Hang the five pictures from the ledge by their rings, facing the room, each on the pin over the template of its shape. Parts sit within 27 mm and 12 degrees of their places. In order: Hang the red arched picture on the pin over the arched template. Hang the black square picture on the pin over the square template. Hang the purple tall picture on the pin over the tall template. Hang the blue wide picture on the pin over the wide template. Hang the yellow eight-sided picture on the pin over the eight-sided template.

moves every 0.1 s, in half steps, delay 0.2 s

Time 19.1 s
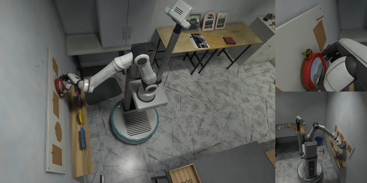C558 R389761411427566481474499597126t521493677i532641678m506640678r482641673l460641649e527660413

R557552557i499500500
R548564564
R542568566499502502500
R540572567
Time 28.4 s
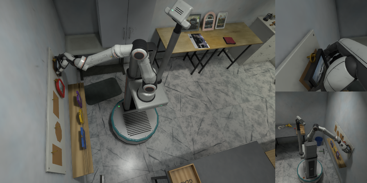C558 R374747447425564481475499597109t522504677i530634678m506634678r482629673l461631653e525661423

Rt500509501i500494501m500497500
Rt500499500i500501500m500501500r500501500
Rt500499500i500501500r500502500l500501499
Rt499499500i500502500m500502500r500503500l500502499
Rt499499500i500502500m500503500r500503500l500504499
Rt499494500i500505500m500506500r500507500l500504499
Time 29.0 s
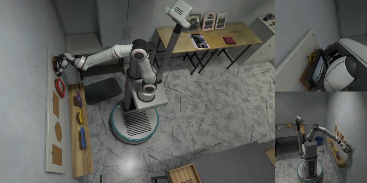C558 R374747447426564481475500597114t522501677i530636678m506636678r482631673l461632653e524661423

Rt500491500i500506500m500506500r500512500l500508496
Ri500506500l499509496
Rt500496499i500501500m500501500l499506497
R503498499
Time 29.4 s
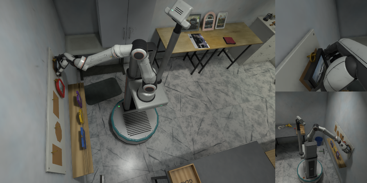C558 R374748447426564480474500597130t522492677i530644678m506643678r482642673l461641649e524661423

hold
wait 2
R505498498
R519496502
R537494506t500502500i500498500m500497500r500498500l500504498
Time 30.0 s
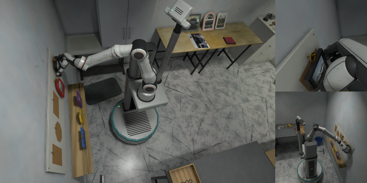C558 R374748447426564480474500597131t522491676i530642678m506643678r482643673l460643648e524661423

R557504506t500506501i500497501m500499500l500500501
R570522501t500502500i500498500m500498500l500503499
R570548491r500499500l500496502
R564566481l501495503
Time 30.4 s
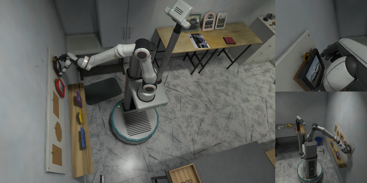C558 R383749448426564481474500597125t522494677i530640678m506641678r482642673l460644648e533659423

R559580472i500501500l501495503
R554582470l500499501
R550584468
R546582468
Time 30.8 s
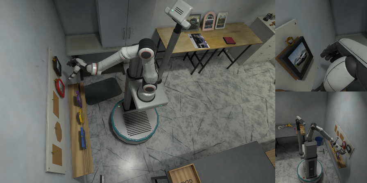C558 R397763444425564481474499597125t522494677i530640678m506640678r482641673l461640650e533658422

R542586466
R539586467
R536588464499500502500
R535588463
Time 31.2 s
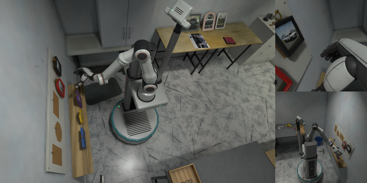C558 R406782437425564481474499597125t522493677i530640678m506640678r482641673l461639650e524662420

R530588463
R526586463
R523580464
R519570469
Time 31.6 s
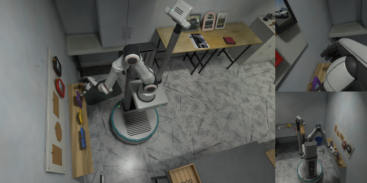C558 R413802429425563481474499597125t522493677i530640678m506640678r482641673l461639650e507671414

R513550477
R509534484
R506516492
hold
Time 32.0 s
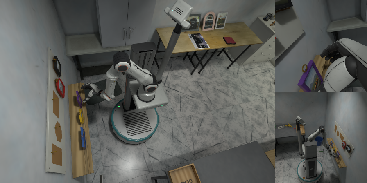C558 R416816423425563480474499597125t522493677i530640678m506640678r482641673l461639650e497679408

hold
hold
hold
R492506498
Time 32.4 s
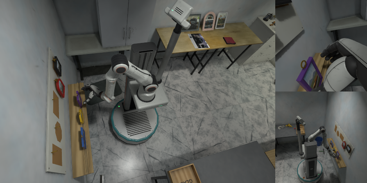C558 R417817422425563480474499597125t522493677i530640678m506640678r482641673l461639650e496680408

R479516497
R469524495
R464530492498500499500
R465528490
